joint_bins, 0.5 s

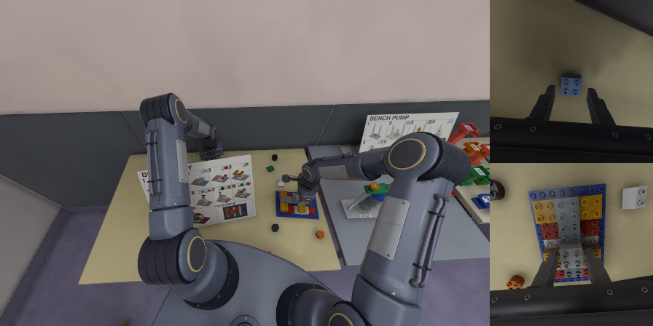R joints -11 60 4 97 -42 35 -57, 467 -71 72, 0 0 -100, 96 28 0, 41. L joints 19 57 -7 78 -19 39 31, 523 381 48, 0 -1 -100, 63 -77 1, 46. Torso joints 583. Base. Camera 43 27 828, 55 21 -81, 35 -94 0

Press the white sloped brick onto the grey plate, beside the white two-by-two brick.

115 123 126 111 152 147 167 106 128 128 128 128 128 128 128 107 128 128 128 128
